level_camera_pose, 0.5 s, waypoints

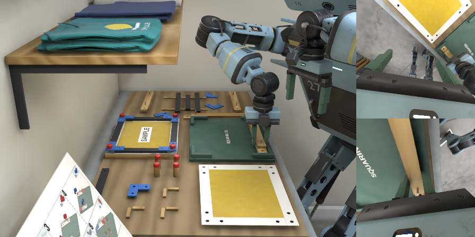R 277 611 1238, -1 100 -1, 100 1 -3, 29. L 339 379 1007, 0 100 0, -45 0 89, 110. Base. Camera 655, 0 39 92, 100 1 0
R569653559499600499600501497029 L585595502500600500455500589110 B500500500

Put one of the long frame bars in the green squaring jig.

R570654559499600500600501497000
